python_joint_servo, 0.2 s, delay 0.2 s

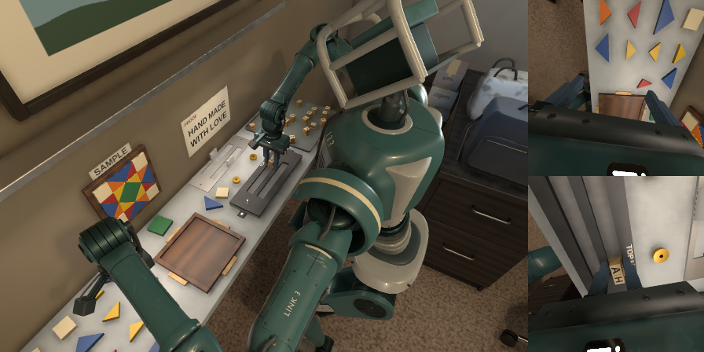R joints 103 32 -118 121 -91 67 -4, 357 -105 36, 0 -1 -100, 100 0 0, 26. L joints 92 95 -80 109 -86 101 -84, 335 484 164, 1 0 -100, 99 -16 1, 110. Torso joints 334. Base. Camera -19 585 802, 35 -59 -73, -87 -50 -1
right.servo_j([1.800, 0.556, -2.052, 2.105, -1.587, 1.172, -0.062])
right.gripper.move(0.026)
left.servo_j([1.612, 1.653, -1.404, 1.905, -1.509, 1.759, -1.474])
left.gripper.move(0.110)
torso.move(0.334)
base.move(0.000, 0.000, 0.000)

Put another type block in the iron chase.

right.servo_j([1.866, 0.596, -2.041, 2.132, -1.522, 1.196, -0.099])
left.servo_j([1.613, 1.653, -1.403, 1.906, -1.509, 1.761, -1.473])
